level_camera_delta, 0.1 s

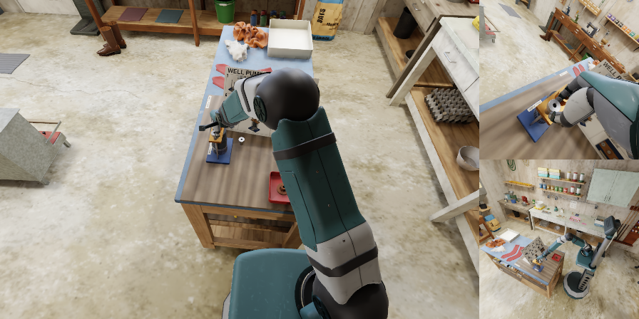R -97 713 610, -14 99 -3, -23 0 97, 12, tips 12 28 124, 15 64 126, 6 45 63. Base. Head 6 56. Camera 925, 0 83 56, 100 0 0

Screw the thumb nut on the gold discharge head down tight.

R499501498500500500502t500497500i500503500m500499501 B500500500 E500500
